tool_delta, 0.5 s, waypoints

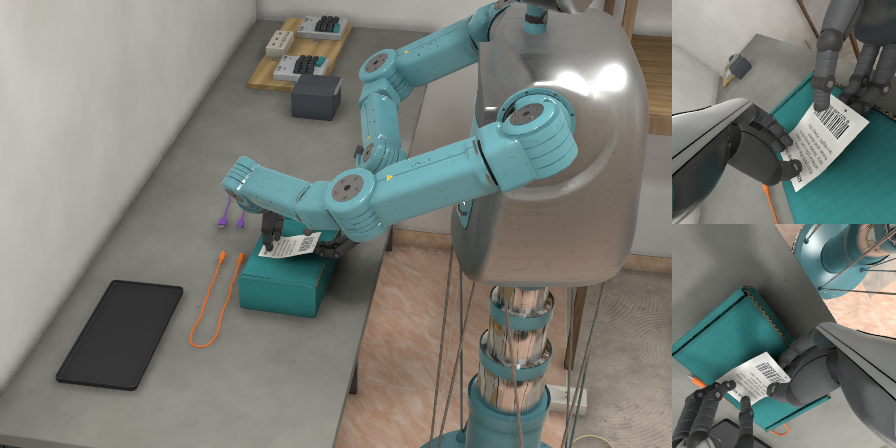R -36 1099 1642, -90 43 -1, 43 90 -11, 18, tips 15 30 125, 21 63 125, 5 63 125. L -120 1116 1661, 0 100 0, -22 0 -98, 22, tips 16 -29 124, 21 -65 124, 4 -67 125. Base. Camera 2026, 0 54 84, 100 -1 0

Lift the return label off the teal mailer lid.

R502510474500500500503t500500500i500501500m500506501 L501501504500500500505t500503501i500497501m500499500 B500500500
